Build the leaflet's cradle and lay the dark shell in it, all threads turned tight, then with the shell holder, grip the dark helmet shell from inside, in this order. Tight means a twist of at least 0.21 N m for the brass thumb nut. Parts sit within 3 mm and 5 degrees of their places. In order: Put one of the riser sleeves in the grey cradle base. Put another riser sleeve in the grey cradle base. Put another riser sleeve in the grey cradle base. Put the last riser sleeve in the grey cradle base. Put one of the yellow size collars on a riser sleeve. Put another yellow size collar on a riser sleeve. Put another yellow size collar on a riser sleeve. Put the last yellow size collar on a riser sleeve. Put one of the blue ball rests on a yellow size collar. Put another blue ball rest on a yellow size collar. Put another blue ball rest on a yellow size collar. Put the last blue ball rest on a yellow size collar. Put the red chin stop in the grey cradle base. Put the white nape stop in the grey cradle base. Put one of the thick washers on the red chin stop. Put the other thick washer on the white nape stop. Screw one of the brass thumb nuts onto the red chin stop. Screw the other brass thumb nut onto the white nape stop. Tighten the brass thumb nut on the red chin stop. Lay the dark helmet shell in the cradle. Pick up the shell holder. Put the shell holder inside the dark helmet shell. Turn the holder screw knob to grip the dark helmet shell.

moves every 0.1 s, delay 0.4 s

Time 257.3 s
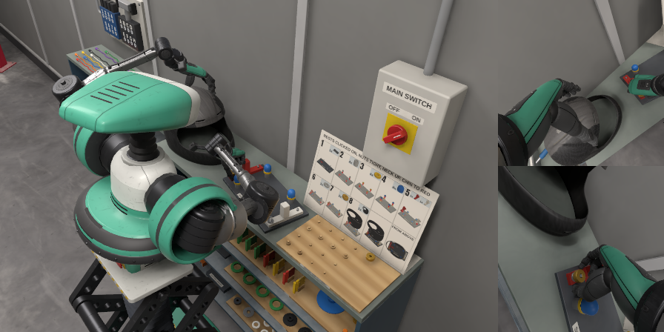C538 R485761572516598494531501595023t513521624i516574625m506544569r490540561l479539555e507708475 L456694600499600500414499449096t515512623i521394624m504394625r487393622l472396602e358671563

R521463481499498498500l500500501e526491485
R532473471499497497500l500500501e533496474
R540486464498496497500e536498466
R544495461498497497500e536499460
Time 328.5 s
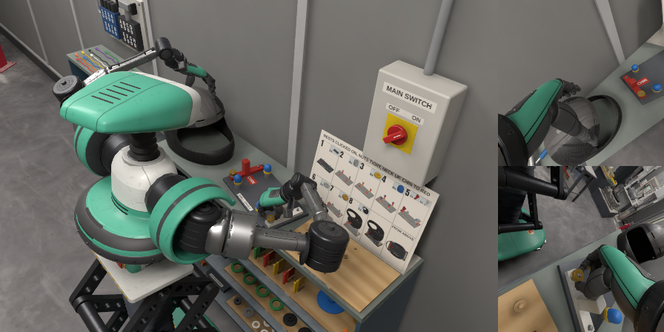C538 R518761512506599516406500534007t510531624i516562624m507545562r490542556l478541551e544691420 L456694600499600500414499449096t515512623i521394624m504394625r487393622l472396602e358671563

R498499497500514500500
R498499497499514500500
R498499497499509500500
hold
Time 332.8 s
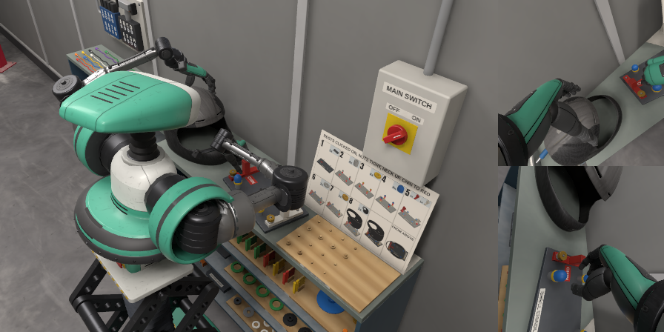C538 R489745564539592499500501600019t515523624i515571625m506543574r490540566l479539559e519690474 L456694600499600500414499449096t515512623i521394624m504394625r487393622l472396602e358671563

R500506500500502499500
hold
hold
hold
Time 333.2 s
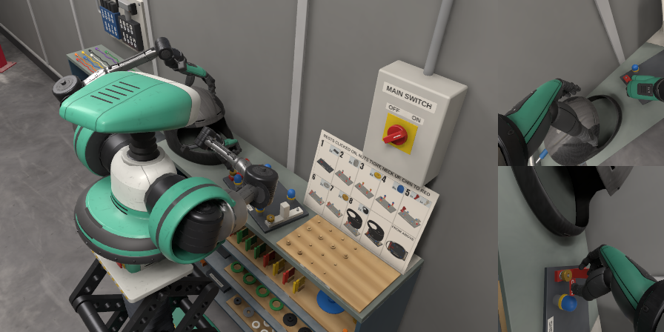C538 R485753572543590492517501599019t515523624i515571625m506543574r490540566l479539559e505699480 L456694600499600500414499449096t515512623i521394624m504394625r487393622l472396602e358671563

hold
hold
hold
R500501500
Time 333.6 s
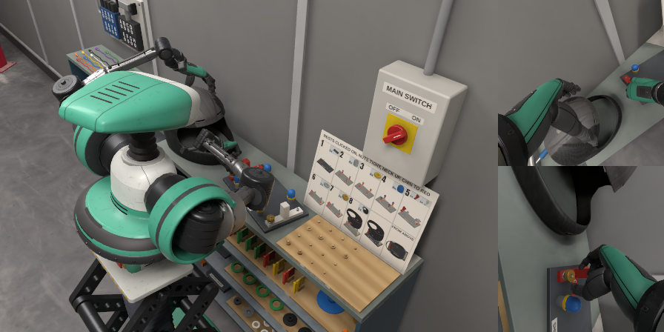C538 R485754572543590491518501598019t515523624i515571625m506543574r490540566l479539559e505699480 L456694600499600500414499449096t515512623i521394624m504394625r487393622l472396602e358671563

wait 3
R500505499
R500510499
R500513499
R500511499e497509498
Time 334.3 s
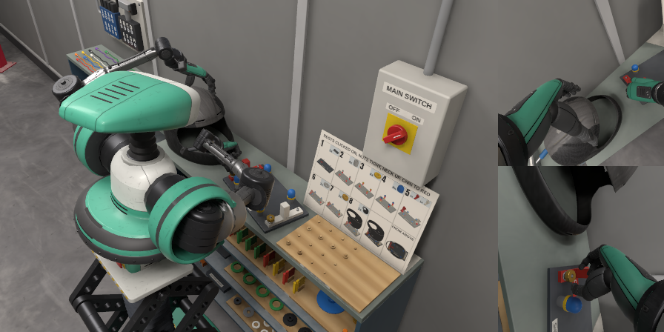C538 R485754572543590491518501598019t515523624i515571625m506543574r490540566l479539559e505699480 L456694600499600500414499449096t515512623i521394624m504394625r487393622l472396602e358671563

R501507500e498508498
hold
hold
hold
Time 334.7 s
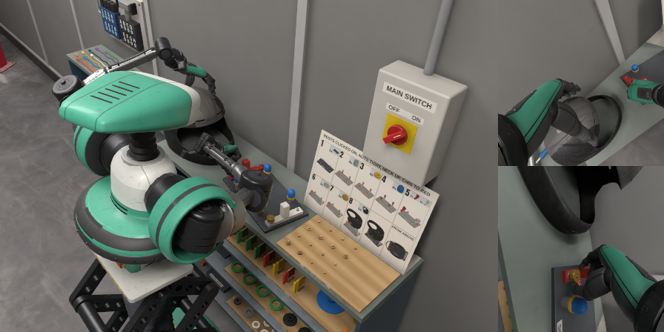C538 R485759572543590491518501598019t515523624i515571625m506543574r490540566l479539559e504702480 L456694600499600500414499449096t515512623i521394624m504394625r487393622l472396602e358671563

hold
Rt500503500i500498500
Rt500504500i500497500
Rt501514497i501487497m500500498r500501498l500501499
Rt500501500i499500500m500501500r500501500l500500501
R498500499t501510498i501493499m500500499r500500499l500500499
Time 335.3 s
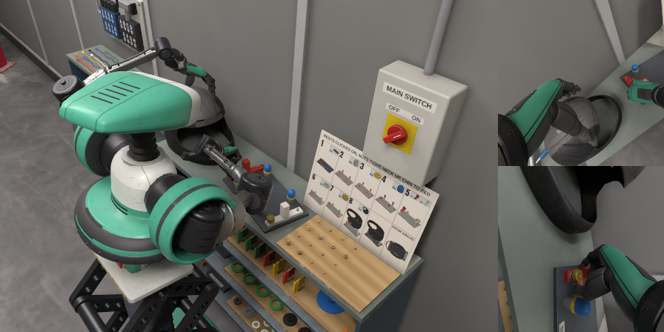C538 R485760572543590491518501598019t515523624i515571625m506543574r490540566l479539559e504703479 L456694600499600500414499449096t515512623i521394624m504394625r487393622l472396602e358671563

R492499497t500499500i500503501m500500502r500500501l500500501
R489499494t500498500m500500501
R500500492
R517500494
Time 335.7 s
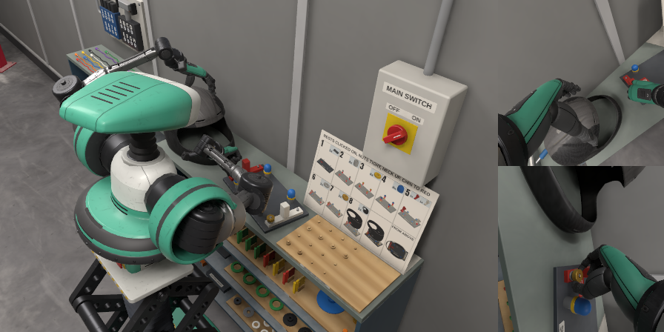C538 R485760572543590491518501598012t515528624i515567625m506543573r490540565l479539559e504703479 L456694600499600500414499449096t515512623i521394624m504394625r487393622l472396602e358671563

R520500504i499495499
R511500513t500501500
R492499515
R479499509i500499500
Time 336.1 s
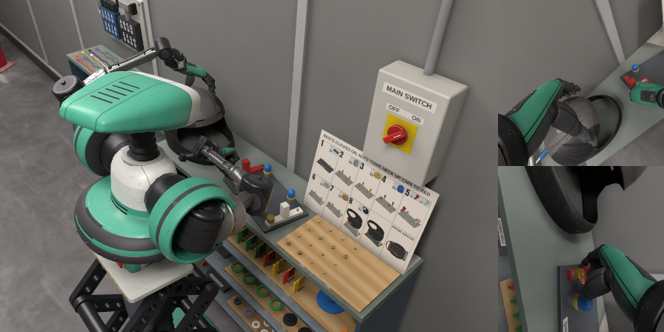C538 R486760570543590492518501598017t515525624i515571626m506543574r490541566l479539560e506704478 L456694600499600500414499449096t515512623i521394624m504394625r487393622l472396602e358671563

R478500496t502502500
R488499485t504507499
R509500484t503505499e514511487
R522500491t501501500
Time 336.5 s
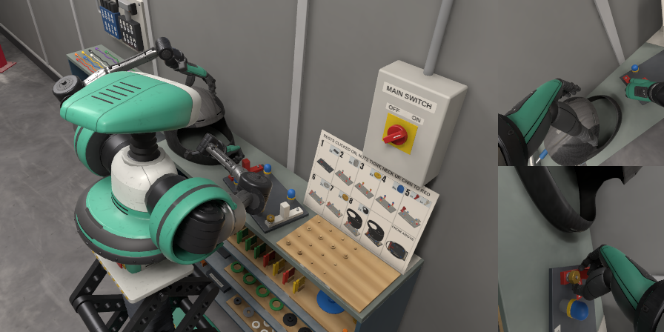C538 R485760574543590491518501598020t511520625i515568625m506543574r490541566l479539560e501703481 L456694600499600500414499449096t515512623i521394624m504394625r487393622l472396602e358671563

R523501503
R510501513t499499500i500494499
R491500515i500498500
R478499509
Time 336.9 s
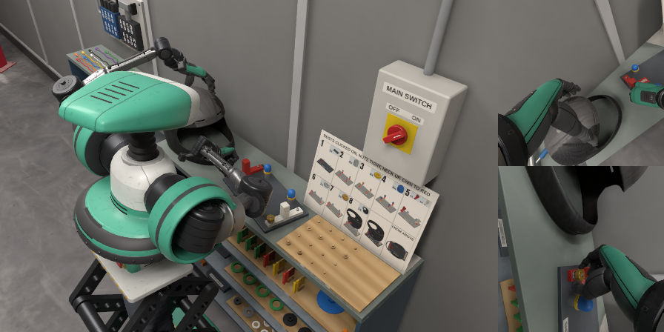C538 R485759570543590492517501598016t516527624i515572626m506543574r490541566l479539560e505706477 L456694601499600500414499449096t515512623i521394624m504394625r487393622l472396602e358671563

R478499496t502502500i500501500
R488499486t505506500
R509500484t503505500
R522500491t501501500
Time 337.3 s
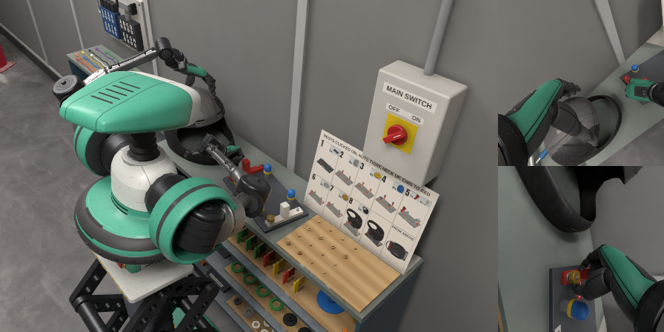C538 R485760574543590491518501598020t511520624i515567625m506543574r490541566l479539560e500705480 L456694600499600500414499449096t515512623i521394624m504394625r487393622l472396602e358671563

R523500503i500496500
R511500514t499499500i500493499
R491499515i500497500
R478500508i500499500e483496511
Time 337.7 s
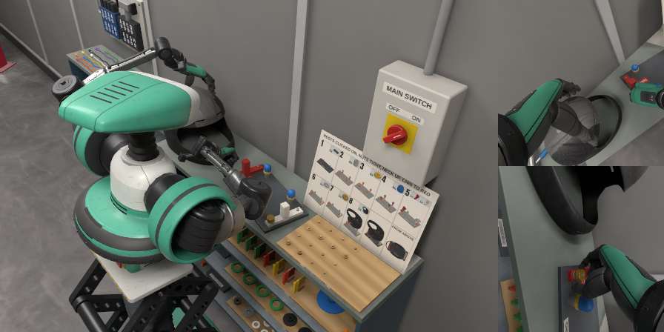C538 R485760570543590492517500598017t516526624i515573626m506543574r490541566l479539560e505707477 L456694600499600500414499449096t515512623i521394624m504394625r487393622l472396602e358671563

R478499495t502502500i500501500
R489498486t505506499
R509500485
R522501492t501501500
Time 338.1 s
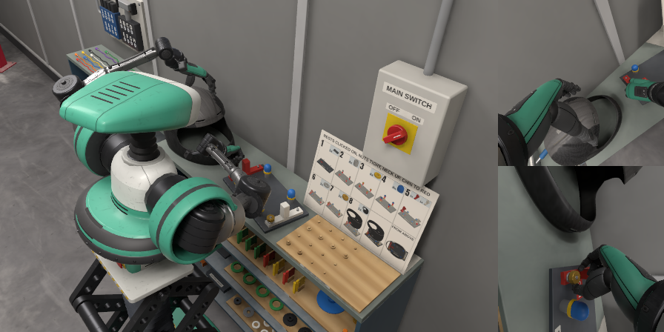C538 R485760574543590491518501598020t511520625i515567625m506543574r490541566l479539560e500705480 L456694600499600500414499449096t515512623i521394624m504394625r487393622l472396602e358671563

R522501503t499500500i499496499
R509500513i500494499
R490499515i500498500
R478499509
